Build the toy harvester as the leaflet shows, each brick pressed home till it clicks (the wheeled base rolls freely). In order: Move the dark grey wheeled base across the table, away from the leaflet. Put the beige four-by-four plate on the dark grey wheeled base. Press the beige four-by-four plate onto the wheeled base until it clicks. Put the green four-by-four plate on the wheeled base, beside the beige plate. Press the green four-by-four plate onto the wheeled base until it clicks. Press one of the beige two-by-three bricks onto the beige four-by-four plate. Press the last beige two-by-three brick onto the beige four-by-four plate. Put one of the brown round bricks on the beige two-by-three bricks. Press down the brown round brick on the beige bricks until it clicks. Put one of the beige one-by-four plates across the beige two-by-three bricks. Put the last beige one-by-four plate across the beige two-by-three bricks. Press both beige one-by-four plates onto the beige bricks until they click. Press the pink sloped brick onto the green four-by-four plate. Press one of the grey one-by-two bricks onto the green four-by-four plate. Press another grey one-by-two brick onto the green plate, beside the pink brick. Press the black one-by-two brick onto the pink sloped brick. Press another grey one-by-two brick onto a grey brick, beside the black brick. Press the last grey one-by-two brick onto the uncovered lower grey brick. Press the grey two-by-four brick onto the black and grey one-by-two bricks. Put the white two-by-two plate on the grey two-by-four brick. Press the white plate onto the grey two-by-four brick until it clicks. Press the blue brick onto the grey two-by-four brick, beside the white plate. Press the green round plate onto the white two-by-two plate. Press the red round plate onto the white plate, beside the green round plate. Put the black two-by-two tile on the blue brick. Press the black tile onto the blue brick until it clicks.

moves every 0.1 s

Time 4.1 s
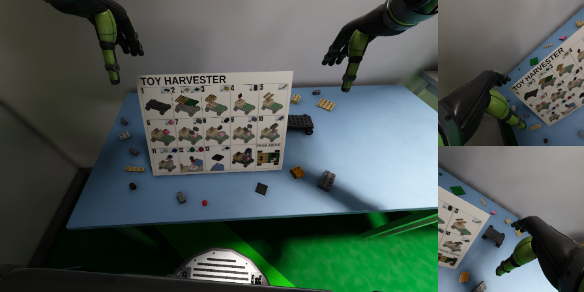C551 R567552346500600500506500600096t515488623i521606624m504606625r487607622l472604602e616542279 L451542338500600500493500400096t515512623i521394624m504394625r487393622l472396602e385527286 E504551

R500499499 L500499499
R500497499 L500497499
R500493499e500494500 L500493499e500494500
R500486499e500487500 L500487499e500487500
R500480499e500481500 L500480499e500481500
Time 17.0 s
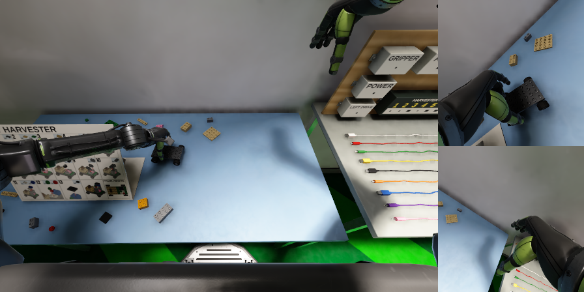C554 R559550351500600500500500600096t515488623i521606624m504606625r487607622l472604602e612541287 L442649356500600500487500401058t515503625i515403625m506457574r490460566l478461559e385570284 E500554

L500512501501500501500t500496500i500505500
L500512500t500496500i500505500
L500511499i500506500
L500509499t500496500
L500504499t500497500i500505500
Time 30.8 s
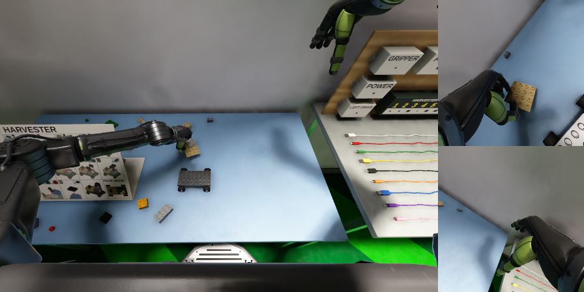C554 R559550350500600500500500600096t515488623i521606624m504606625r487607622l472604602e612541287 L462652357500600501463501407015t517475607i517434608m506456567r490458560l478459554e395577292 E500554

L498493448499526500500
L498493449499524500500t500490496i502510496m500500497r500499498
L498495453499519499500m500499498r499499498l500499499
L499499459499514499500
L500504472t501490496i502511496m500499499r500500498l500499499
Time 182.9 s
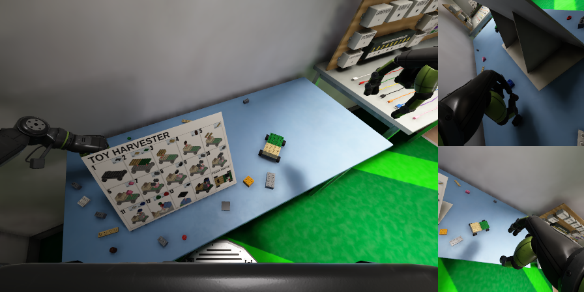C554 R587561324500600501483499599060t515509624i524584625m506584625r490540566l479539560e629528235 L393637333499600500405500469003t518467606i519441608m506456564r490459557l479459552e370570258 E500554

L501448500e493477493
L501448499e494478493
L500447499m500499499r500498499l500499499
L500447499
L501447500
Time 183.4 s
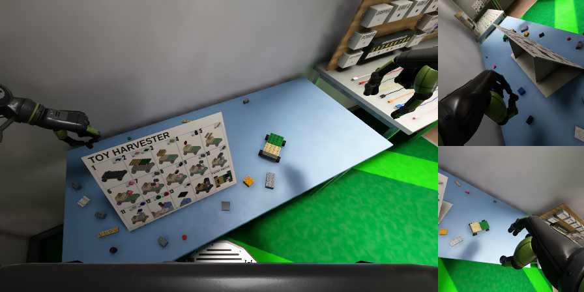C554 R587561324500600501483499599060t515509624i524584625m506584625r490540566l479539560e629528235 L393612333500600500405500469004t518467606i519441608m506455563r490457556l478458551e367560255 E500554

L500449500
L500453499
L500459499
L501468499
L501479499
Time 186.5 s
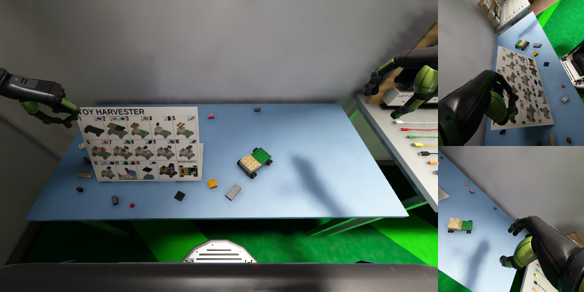C554 R587561324500600501483499599060t515509624i524584625m506584625r490540566l479539560e630527235 L393587333500600500405500469004t518467606i519441608m506455562r490457556l478458551e368556257 E500554

hold
hold
hold
hold
hold
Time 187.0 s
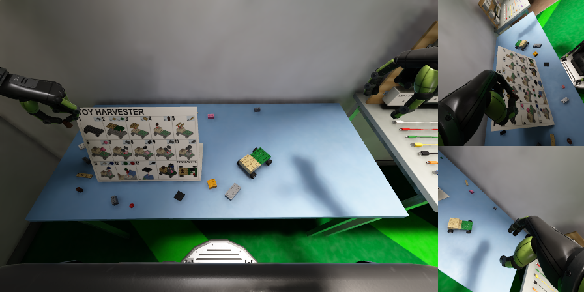C554 R587562324500600501483499599060t515509624i524584625m506584625r490540566l479539560e629528235 L393587333500600500405500469004t518467606i519441608m506455562r490457556l478458551e367556257 E500554

L510503499
L523507499
L536512500500501500500
L546516501
L551518501500502500500
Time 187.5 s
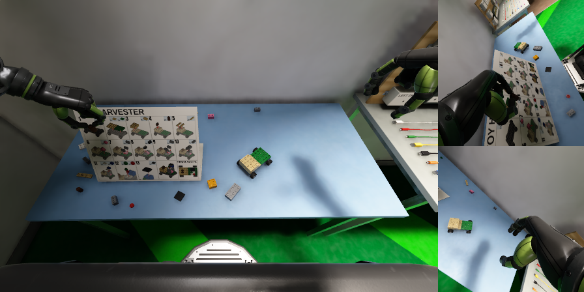C554 R587561324500600501483499599060t515509624i524584625m506584625r490540566l479539560e629528235 L410594334500600500405499470004t518467606i519441608m506455562r490457556l478458551e368559259 E500554

L551518500
L551519500501502499500
L551519500
L552518500500502500500e511511521
L551518501500502500500
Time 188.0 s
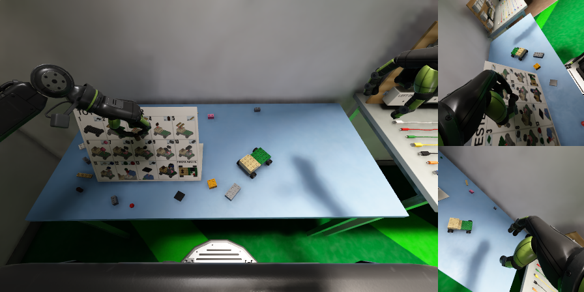C554 R587562324500600501483499599060t515509624i524584625m506584625r490540566l479539560e629528235 L438604335499600500404499474004t518467606i519441608m506455562r490457556l478458551e373565268 E500554

L551518501501502500500
L551519500501502500500
L551518500501502499500
L551519500500502499500
L550518500500502500500
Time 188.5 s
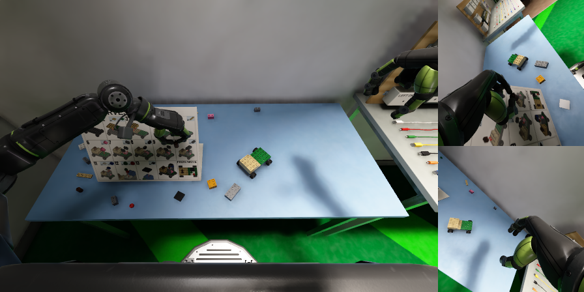C554 R587562324500600501483499599060t515509624i524584625m506584625r490540566l479539560e629528235 L465615336500600499403499477004t518467606i519441608m506455562r490457556l478458551e384574282 E500554

L551518500501502500500e530514526
L550518501501502500500e532512525
L550518501501502500500e534513523
L550519500501502500500
L550519500501502499500
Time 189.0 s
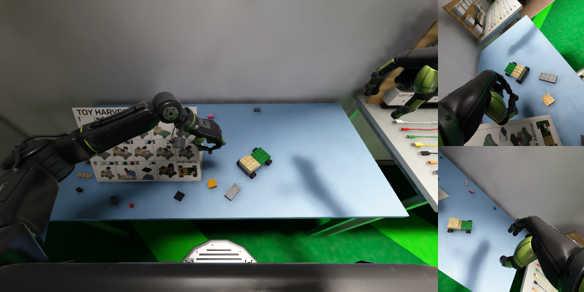C554 R587562324500600501483499599060t515509624i524584625m506584625r490540566l479539560e629528235 L493626336499600500402499481004t518467606i519441608m506455562r490457556l478458551e402582295 E500554

L550518500501502499500
L549519500
L549519501501501500500
L549519501500502500500
L545519501
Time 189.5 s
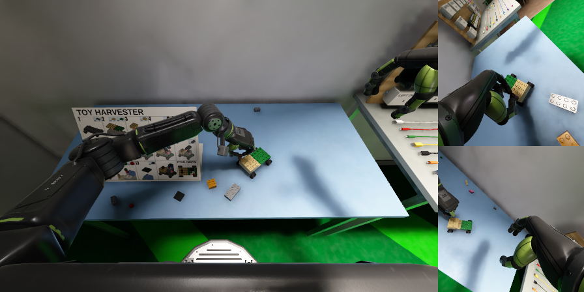C554 R587562324500600501483499599060t515509624i524584625m506584625r490540566l479539560e629527235 L520636337499600499401499484004t518467606i519441608m506455562r490457556l478458551e426588302 E500554

L537518500501501499500
L524516500e525504501
L512513500
L504507500
L501502499
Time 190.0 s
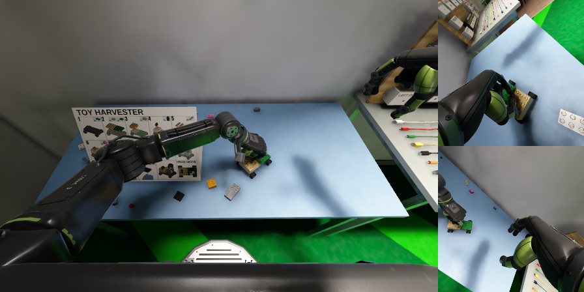C554 R587561324500600501483499599060t515509624i524584625m506584625r490540566l479539560e628527235 L530644338500600500401500485004t518467606i519441608m506455562r490457556l478458551e438591303 E500554

hold
hold
hold
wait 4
L497499499
hold
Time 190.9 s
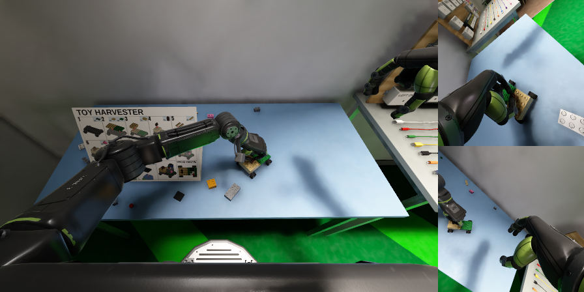C554 R587562324500600501483499599060t515509624i524584625m506584625r490540566l479539560e628527235 L530644338500600500401500484004t518467606i519441608m506455562r490457556l478458551e438591303 E500554

hold
hold
L499499499
L497499500498500499500
L496501501
L497503500
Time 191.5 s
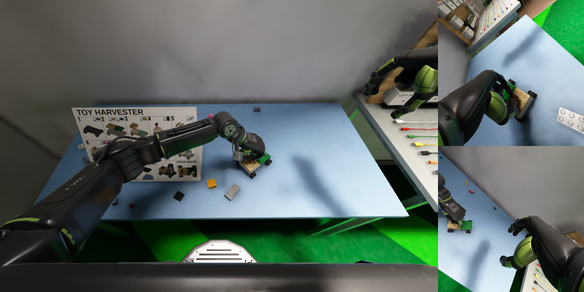C554 R587562324500600501483499599060t515509624i524584625m506584625r490540566l479539560e628527235 L529644338501600498401500484004t518467606i519441608m506455562r490457556l478458551e437591303 E500554

L499505499
L499504499i501506496
L500502499
L500501499
L499503499
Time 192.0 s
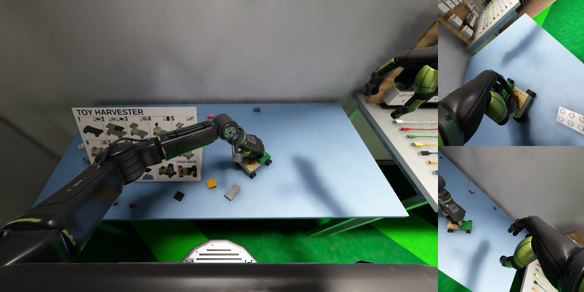C554 R587562324500600501483499599060t515509624i524584625m506584625r490540566l479539560e628527235 L529647338501600498401500484004t518467606i518441608m506455562r490457556l478458551e438592302 E500554

L499504499
L498505499
L498507499
L499506500t500497499i500503500
L500504499t500498500
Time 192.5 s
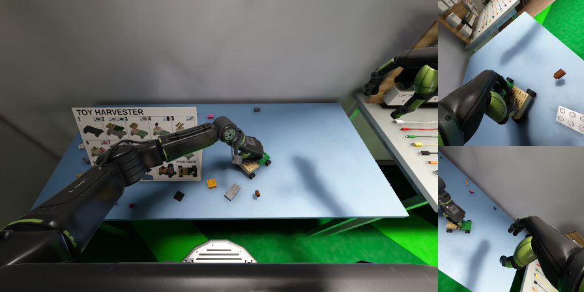C554 R587562324500600501483499599060t515509624i524584625m506584625r490540566l479539560e628527235 L529650338501600498401500484000t518463604i519447605m506455562r490457556l478458551e439594301 E500554

Lt500498502i500501503m500502512r500503511l501503509
Lt500498502i500502502
Lt500497502i500502502r500502509
L499499499t500496501
Lt500500499i500501500
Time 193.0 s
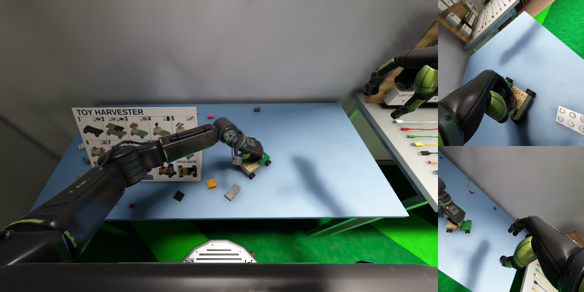C554 R587561324500600501483499599060t515509624i524584625m506584625r490540566l479539560e628527235 L529650338501600498401500484000t518460607i519448608m506457574r490460566l479461560e439594301 E500554

Lt500498498i500503498m500500499r500500498l500500499
Lt500497498m500500497r500500497l500500497
Li501503498r500500497
Lm500500497r500500497l500500497
L499493499t500499499i500501499l501500499
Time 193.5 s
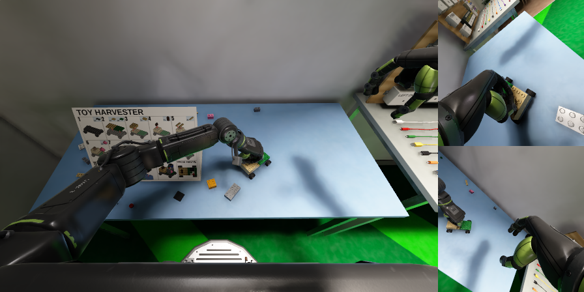C554 R587562324500600501483499599060t515509624i524584625m506584625r490540566l479539560e628527235 L529650338501600498401500484000t517460606i519449608m507457571r490460563l479461557e439594301 E500554

L499484499t500505501i499495500m500500501r500500501l500500501
L499472500t500510500i498488500m500500502
L499460499t500511500i498486500r500500502l500500502
L500453499m500500502r500500502l500500502
L500453499t500504500m500500502r500500502
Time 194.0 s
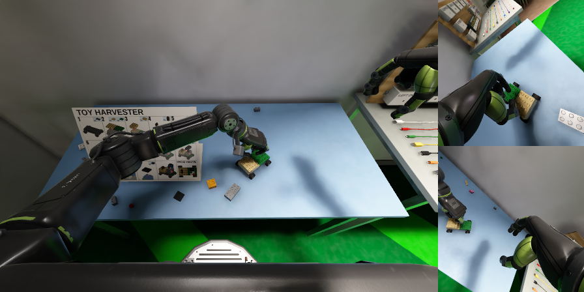C554 R587562324500600501483499599060t515509624i524584625m506584625r490540566l479539560e628527235 L529634338501600499401501484010t517470606i517435608m507457572r490460564l479461558e436588304 E500554

L499460499
L499469500
L499480499
L499490499
L499497499
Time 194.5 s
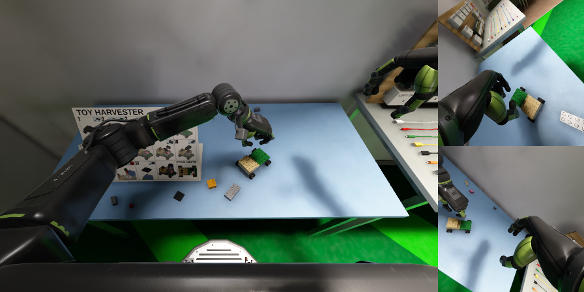C554 R587562324500600501483499599060t515509624i524584625m506584625r490540566l479539560e628527235 L529620338501600499401500484012t517472606i517434608m507457574r490460566l478461559e436582307 E500554

hold
hold
hold
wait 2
L488500497e490498500
L476501496
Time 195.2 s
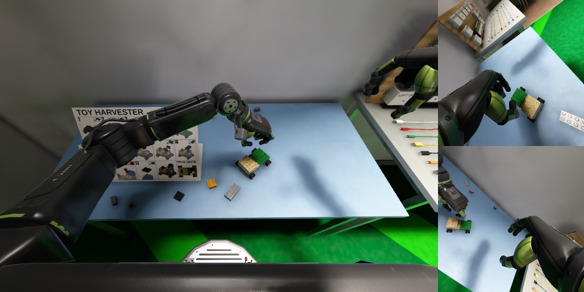C554 R587562324500600501483499599060t515509624i524584625m506584625r490540566l479539560e628527234 L527620338500600499401500485012t517472606i517434608m507457574r490460566l478461559e434582307 E500554

L461503495500499500500
L452505492499498500500
L447505491
L446505492500499500500
L446505492500498500500
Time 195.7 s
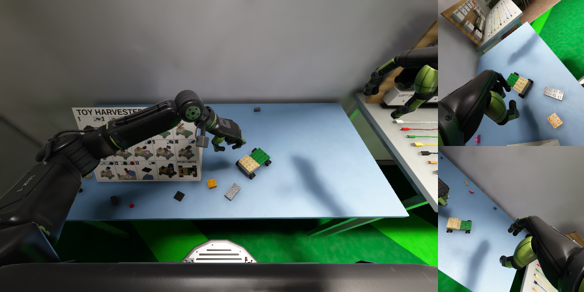C554 R587561324500600501483499599060t515509624i524584625m506584625r490540566l479539560e629527235 L503623335501600499402501482012t517472606i517434608m507457574r490460566l478461559e411584300 E500554

L446505492500498500500
L446505492500498500500
L446505492499498500500e460491472
L446505492499497501500
L446505492500497501500
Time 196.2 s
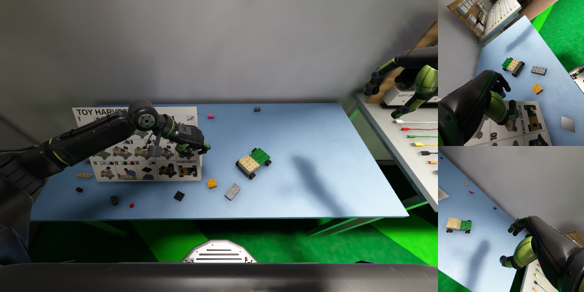C554 R587561324500600501483499599060t515509624i524584625m506584625r490540566l479539560e629528235 L474626331501600499403500477012t517472606i517434608m507457574r490460566l478461559e389581284 E500554

L445506492500497500500
L445505493500498500500
L446505493500498500500
L446506492500497500500
L446506492500497501500
